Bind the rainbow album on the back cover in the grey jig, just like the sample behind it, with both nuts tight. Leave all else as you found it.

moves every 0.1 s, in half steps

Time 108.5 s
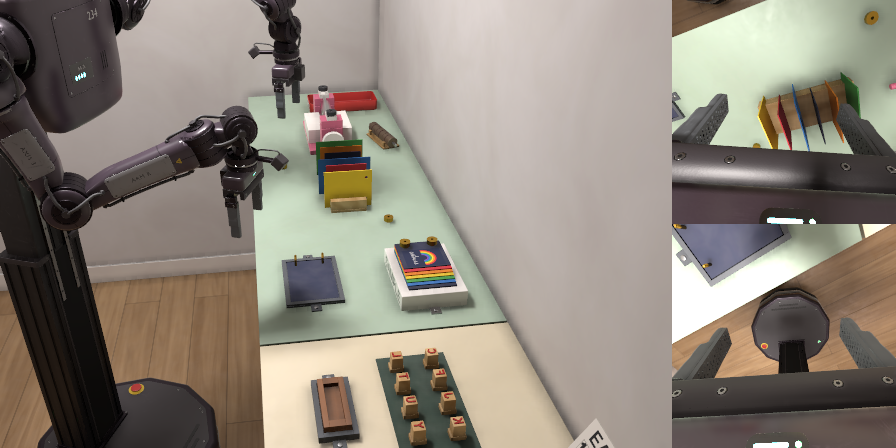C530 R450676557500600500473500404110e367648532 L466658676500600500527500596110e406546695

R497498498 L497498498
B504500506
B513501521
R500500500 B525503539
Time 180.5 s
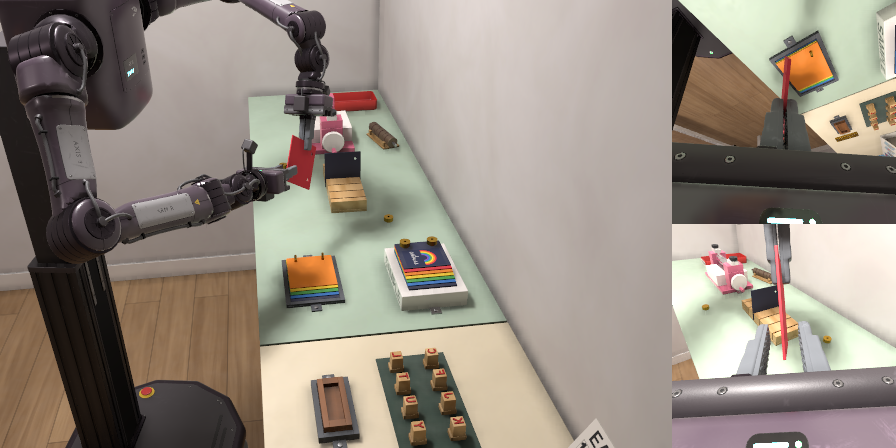C530 R470666603547518586588486455028e395635482 L479663621491589455588486455002e429577697

R505502516
R499500502
hold
hold
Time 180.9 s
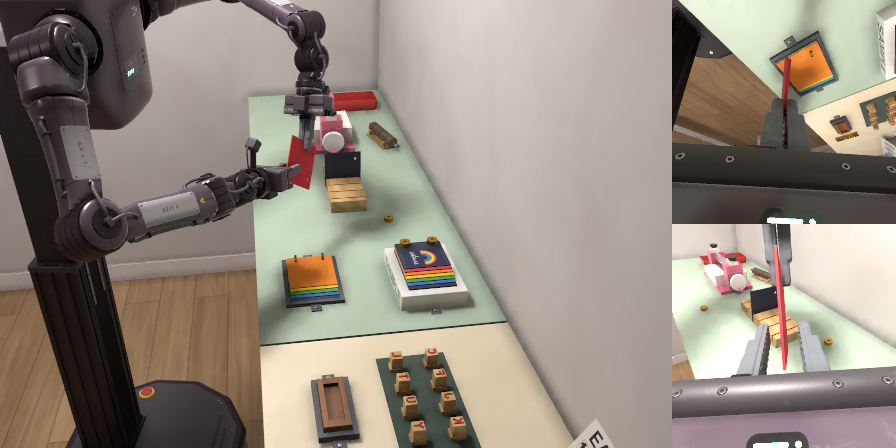C530 R471667605547518586588486455028e396636484 L479663621491589455588486455002e429577698

hold
hold
R498498499500500500472
hold
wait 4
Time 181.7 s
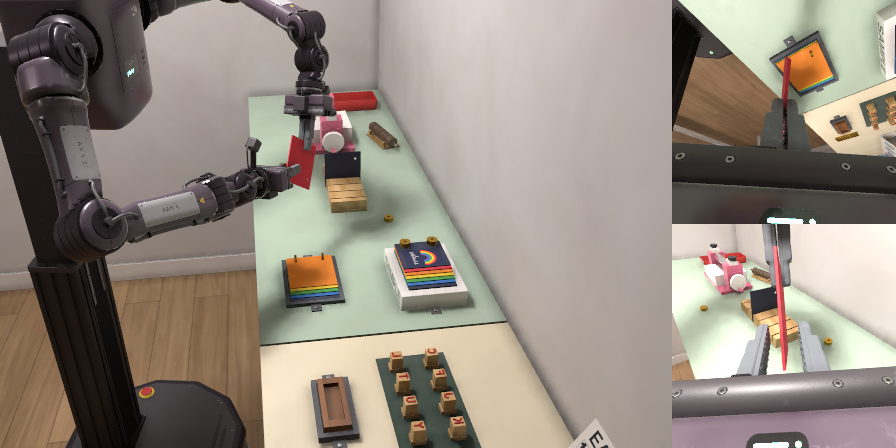C530 R471667605547519586588486455028e396636484 L479663621491589455588486455002e429577697

hold
hold
hold
hold
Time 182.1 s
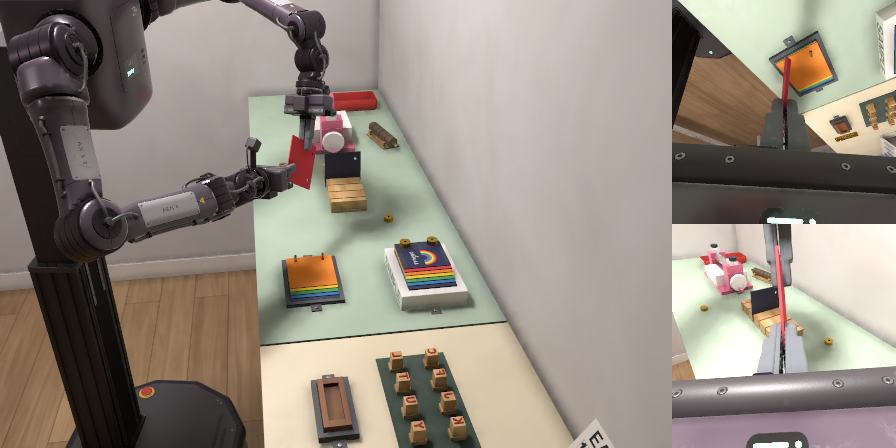C530 R471667605547519586588486455002e396636484 L479663621491589455588486455002e429577698

L497498498500500500500
hold
hold
hold
L496498499500500500526
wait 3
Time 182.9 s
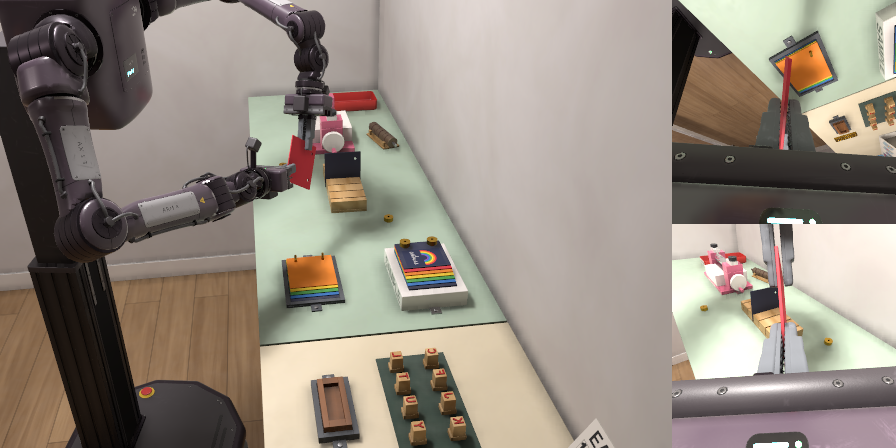C530 R471667605547519586588486455002e396636484 L479663621491589455588486455014e429577698

hold
hold
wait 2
R495502496 L498494499
R494508491 L499486504
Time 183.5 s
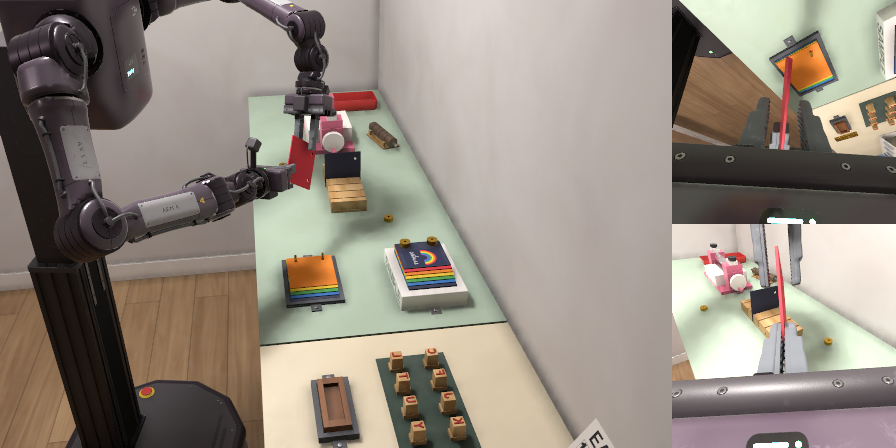C530 R471667605547519586588486455002e396636484 L479662621491589455588486455028e429577698

R496520479506500509500 L500482503501500498500
R499534464512502521500 L502484494503498492500
R504546448521504538500 L505502474505498486500
R507554435529506557500 L507528450509496482500
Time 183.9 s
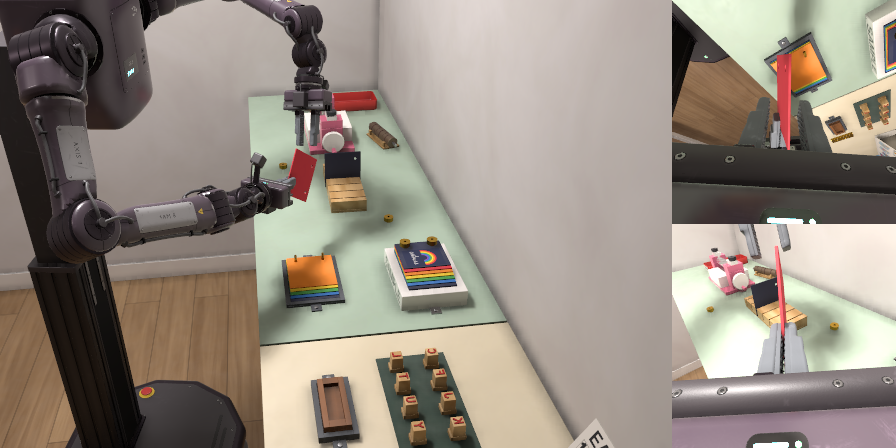C530 R471674598545518587588504453002e394635482 L480661620497590456588482456028e428577698

R508560426533508570500 L509546434512494477500
R512562424533508572500 L510552427514494475500
R511562426533508575500 L510554427514494475500e551520449
R511562426532508577500 L509554429514494475500
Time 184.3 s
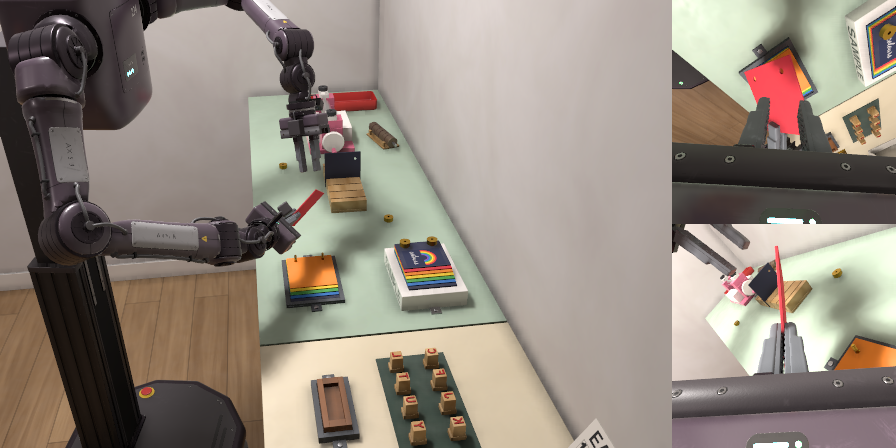C530 R474688581540520590567560457002e391635481 L482672605514593466585471457028e438581689

R510562427531508576500 L509552429515494474500
R511560428529508574500 L509552429515494474500
R510556437525508569500 L509552429514494475500
R507550450519506554500 L507552430514494475500
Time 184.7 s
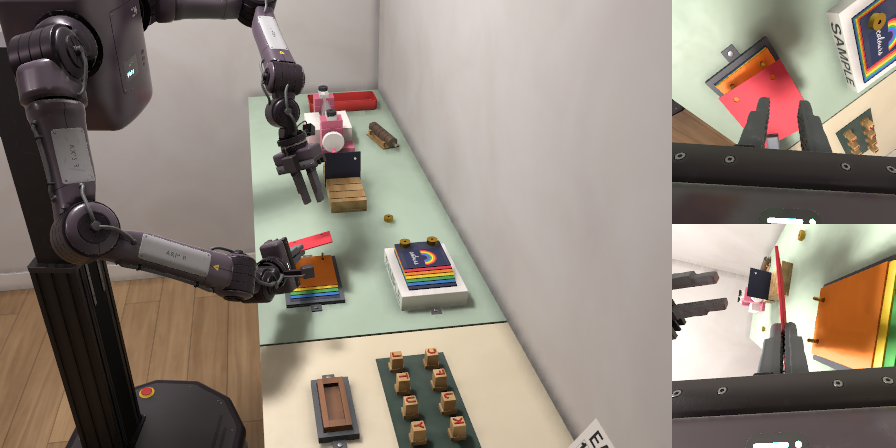C530 R477701566534520592520594472002e395637484 L485684589533592477581460457028e448589673

R504540468513504535500 L508552433514494475500e533540400
R501526486505502516500 L508550436514496475500
R497512498501500506500 L505538446513496480500
L502526464508496486500
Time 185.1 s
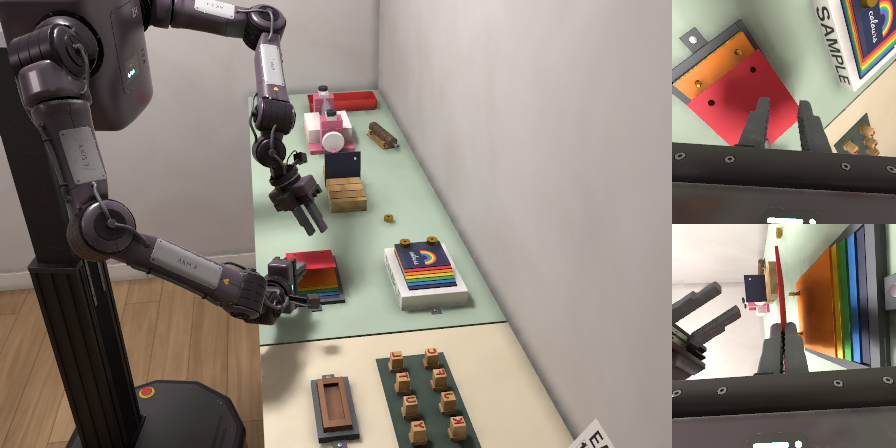C530 R478708561532520592503597478002e399637487 L487695575549586488575451455028e454598652

L500514480503498492500
hold
L499498502
hold
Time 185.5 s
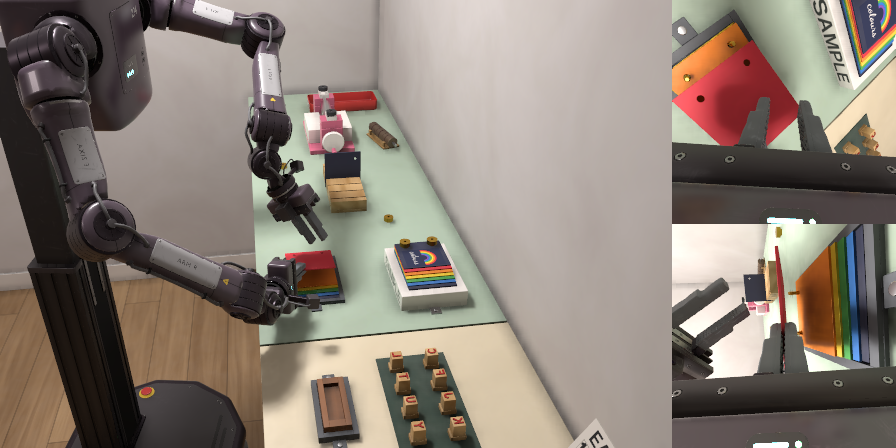C530 R477708561532520592503597477002e399637487 L487697572552585490574450455028e454600647

hold
hold
hold
R498496503 L499500504
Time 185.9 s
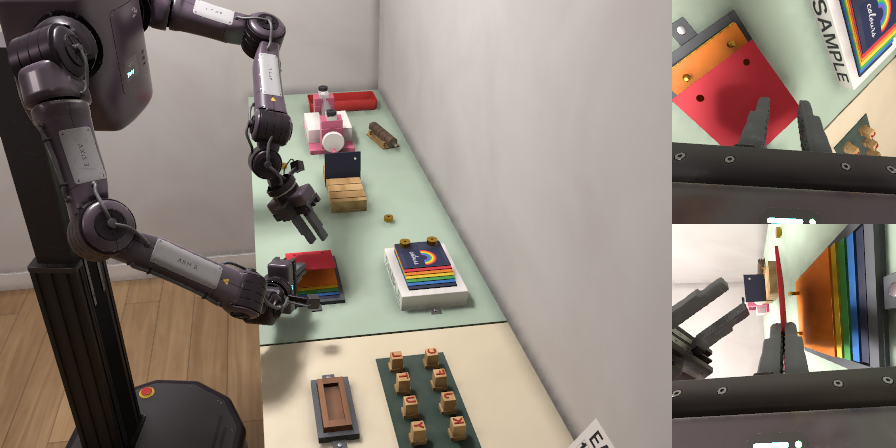C530 R478708561532520592503597477002e399637487 L487697572552585490574450455028e454600647

L498500506
hold
hold
L499498502501500498500
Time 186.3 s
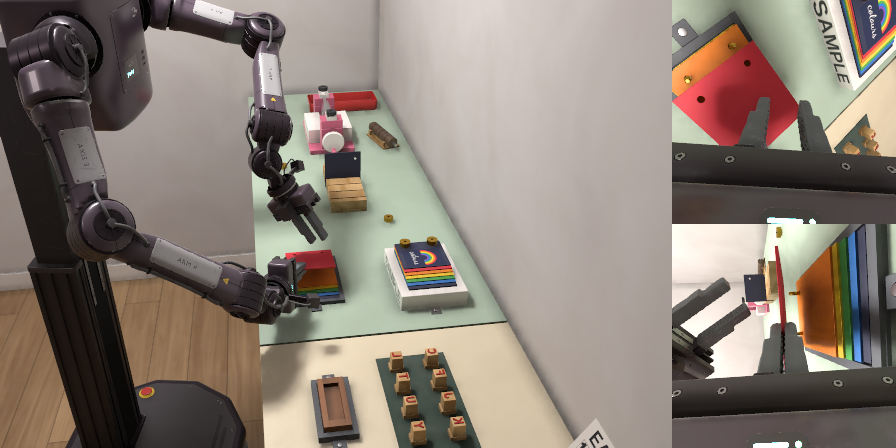C530 R478708561532521592503597477002e399637487 L487697572552585490574450455028e454600648

R498498503
R497500510
R497500518
R498502523
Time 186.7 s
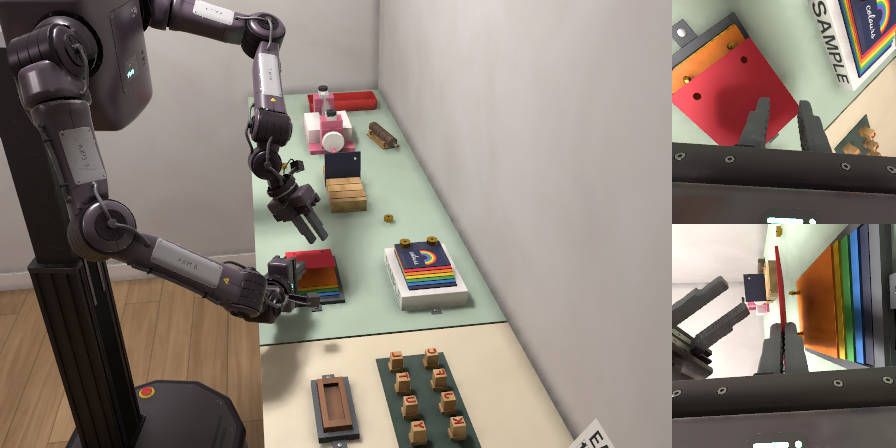C530 R477708563532521592503597477002e399638488 L487697572552585490573450454028e454600647

R500502527
R498504519
R498506509
R498508503
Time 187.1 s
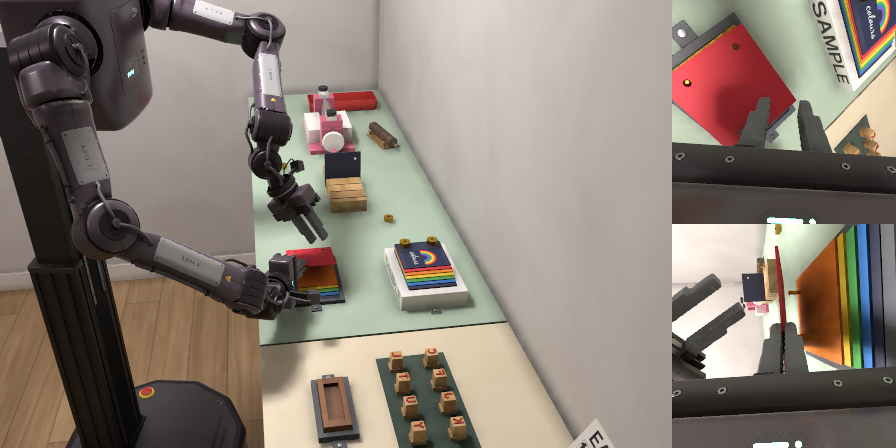C530 R478710567532521592503597477002e400639490 L487697572552585490573450455028e454600647

R498508503
R496510502
R497512500
R499512502
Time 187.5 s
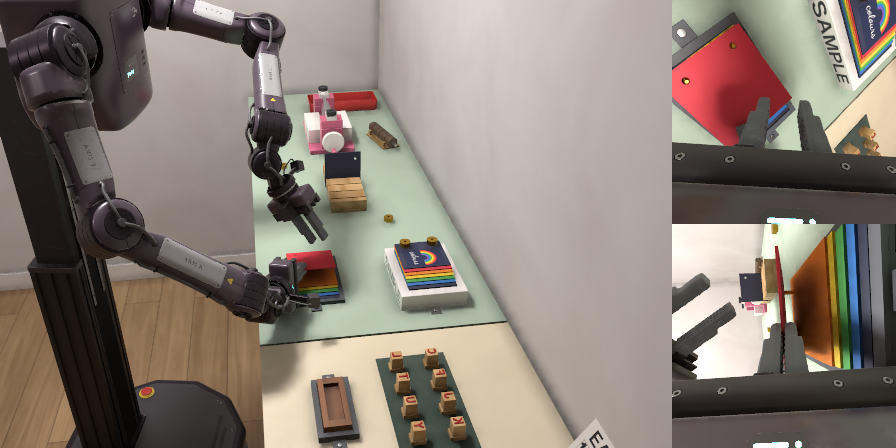C530 R478712567532520592503597477002e401639492 L487697572552585490573450455028e454600647

R498508503
R496504502
hold
hold
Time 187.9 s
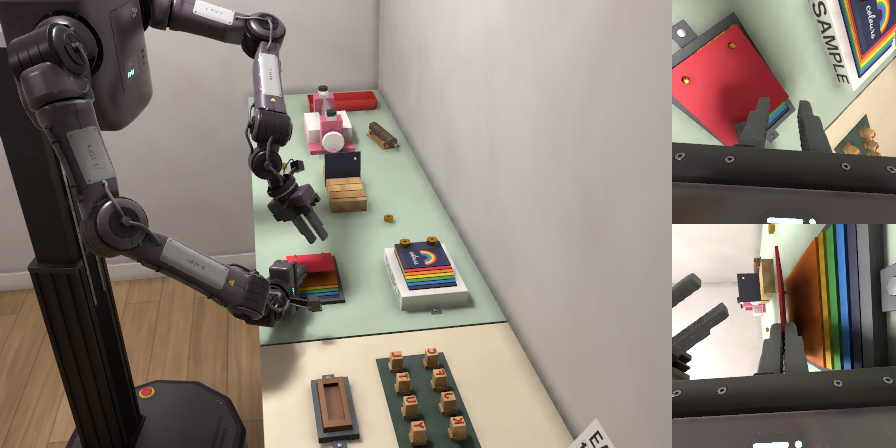C530 R477714567532520592503597477002e402640493 L487697572552585490573450455028e454600647

R499498502
hold
R499498502500500500515
hold
hold
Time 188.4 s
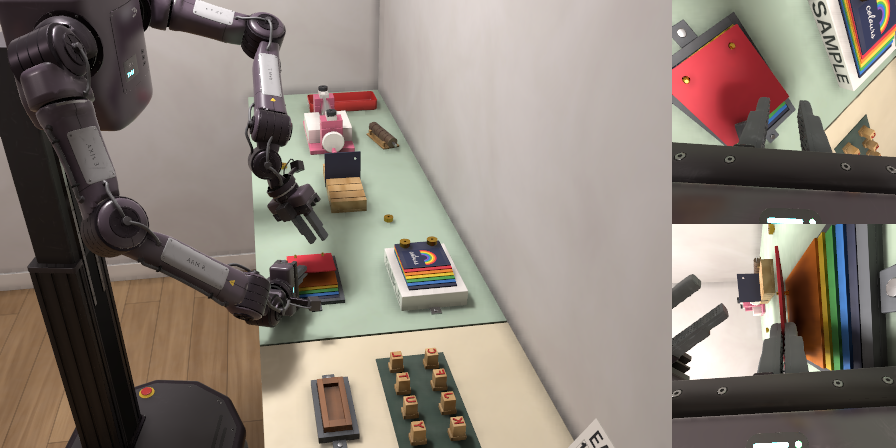C530 R478714567532520592503597477008e402640493 L487697572552585490573450455028e454600647

hold
L496498505
R497500500497500500500 L499496522502504501500
R498500499496500502500 L505492544505508504500
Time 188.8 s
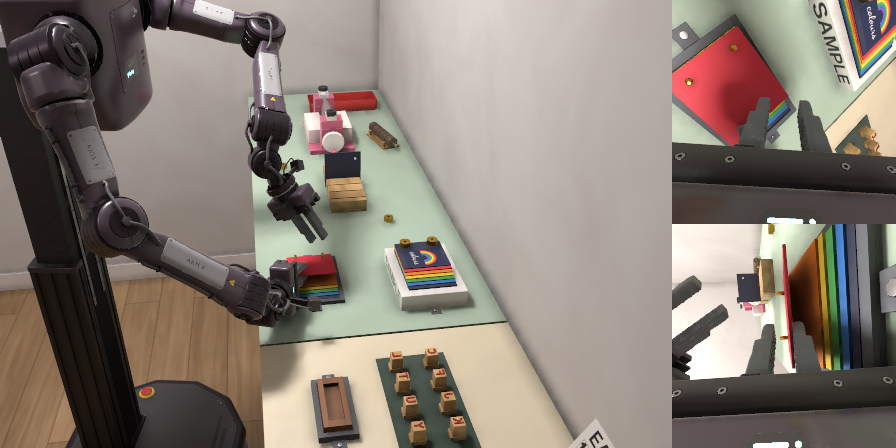C530 R478714567532521592503597477017e402640493 L487697574552585490573450453028e454600649

R498500489 L509488577511514506500e501460551
R501498476497500500500 L512488607515520506500
R501490466 L515484619517524508500
R502478464498500499500 L513484622517526510500
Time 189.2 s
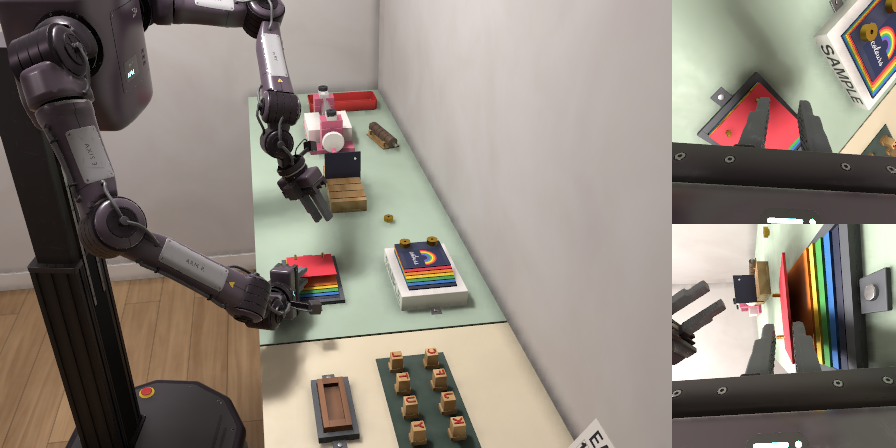C530 R478713562532523592502597475017e402638490 L491694595546588492568459439028e452590664

R495460474498500493500e482482461 L514482621516526509500e473448575
R488440489495498486500 L514482621516526509500e467454570
R482430514490496467500 L516482622516526509500e456474575
R480428540483492447500 L514484624516526509500e450488573
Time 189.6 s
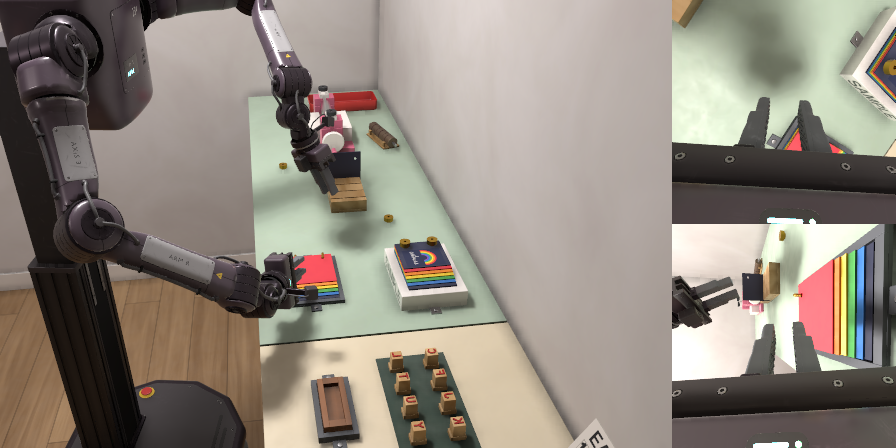C530 R477702559534523591515594470017e395634481 L494690621538592494556472422028e444581682

R476430555478492436500 L513484625514526511500e449492564
R477428560475492431500 L516484625513526510500
R474430561473490430500 L517484623513526510500
R475430559473490430500 L517484620513528510500e462496534
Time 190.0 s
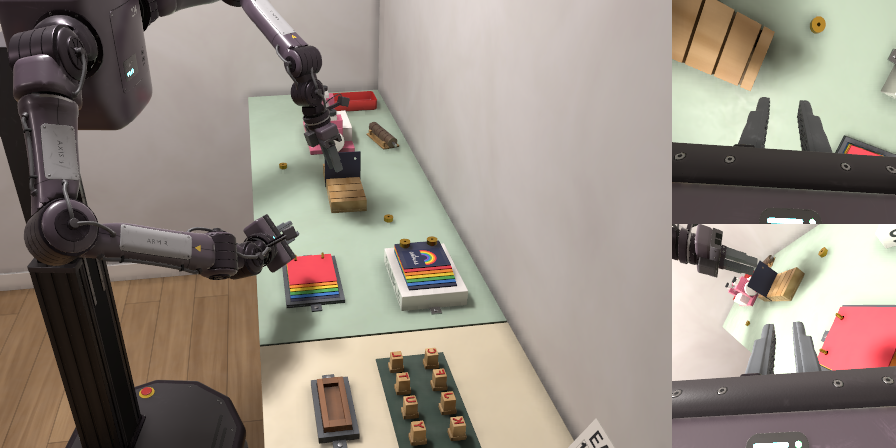C530 R472687572539522589560568457017e388631475 L498687649530595497541484410028e433578694

R477432558473492430500 L515482619513528510500
R475432556470492430500 L512482620512526511500
R474430558469492432500e500496500 L515482619512526511500e488498509
R476434555472492434500e509496502 L513488612510526510500
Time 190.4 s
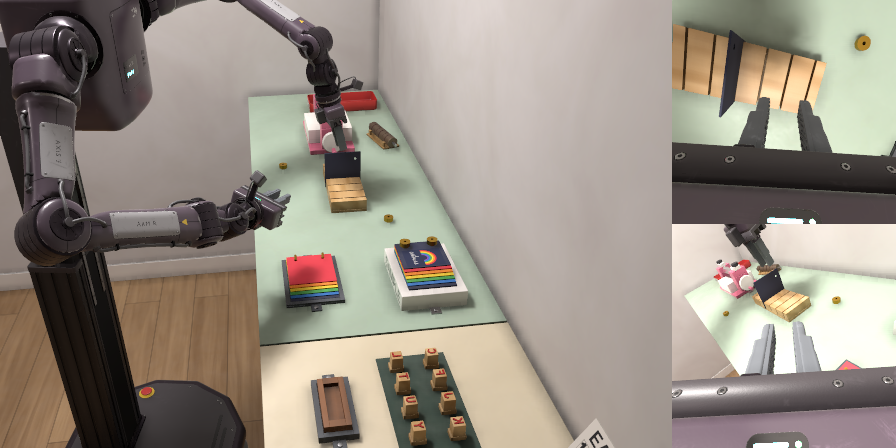C530 R467672585544520587586517452017e386630473 L502684675522598500523495403028e426577699

R480448543477494448500 L510506590508522509500
R487466528484496465500 L507520560506516505500
R493482512492498481500 L503526530
R497492500 L500522507
